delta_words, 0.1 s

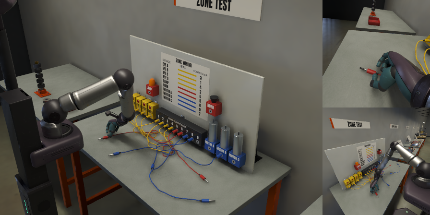R -344 1056 1760, -45 88 -15, -32 0 95, 14, tips 17 27 106, 17 67 108, 6 44 74, -10 40 66, -21 39 59. Base. Camera 1077, -1 45 89, 100 2 0

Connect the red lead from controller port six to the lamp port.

R left 10 down 20 near 3 tipaway 0t500500500i500500500m500500500r500500500l501500499 B500500500
